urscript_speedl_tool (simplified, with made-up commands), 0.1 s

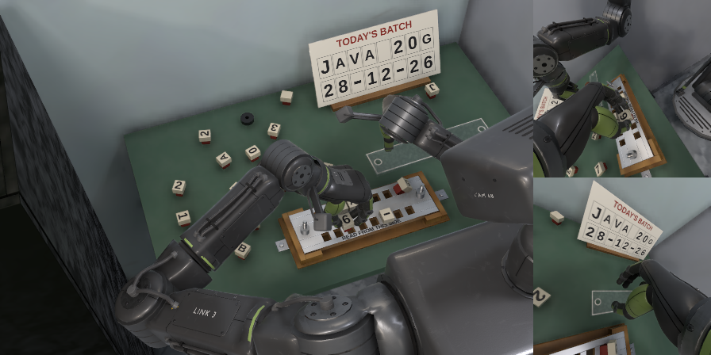R 195 1047 847, 2 100 7, 18 -7 98, 35, tips 14 22 124, 24 72 126, 6 72 126, -10 40 65, -21 39 59. L 95 1019 635, 0 100 0, -94 0 -33, 18, tips 15 -31 124, 24 -64 125, 6 -63 126, -10 -42 56, -22 -42 51. Base. Camera 1130, -4 81 58, 100 5 0

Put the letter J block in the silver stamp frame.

right: speedl(in_tool([-0.073, 0.246, 0.025, 0.16, -0.05, 0.91]), a=5)
right: rq_move(162)
right: set_thumb([0.000, 0.000, 0.000])
right: set_index([0.000, 0.000, 0.000])
right: set_middle([0.000, 0.000, 0.000])
right: set_ring([0.000, 0.000, 0.000])
right: set_little([0.000, 0.000, 0.000])
left: speedl(in_tool([-0.042, -0.257, 0.003, 0.00, 0.00, 0.00]), a=5)
left: rq_move(247)
left: set_thumb([0.000, 0.000, 0.000])
left: set_index([0.000, 0.000, 0.000])
left: set_middle([0.000, 0.000, 0.000])
left: set_ring([0.000, 0.000, 0.000])
left: set_little([0.000, 0.000, 0.000])
set_base([0.000, 0.000, 0.00])
